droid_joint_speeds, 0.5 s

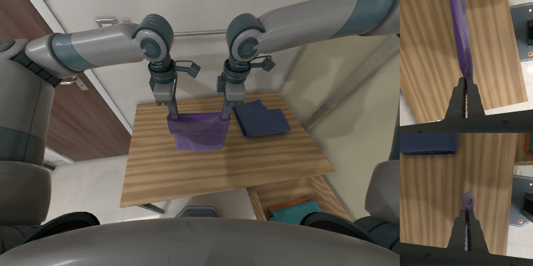R joints 114 30 -104 125 101 -78 2, 482 -95 1107, 9 0 -100, -100 0 -9, 6. L joints 92 31 -78 125 94 -100 5, 482 97 1106, 8 0 -100, -100 0 -8, 5. Torso joints 767. Base. Head 0 54. Camera 129 0 1482, 58 0 -82, 0 -100 0

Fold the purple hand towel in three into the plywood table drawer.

[0.00, 0.01, 0.00, 0.01, 0.00, 0.00, 0.00, 0.97, 0.00, -0.01, 0.00, 0.00, 0.00, 0.00, 0.01, 1.00, 0.000, -0.007, -0.004, -0.062, 0.00, 0.00]
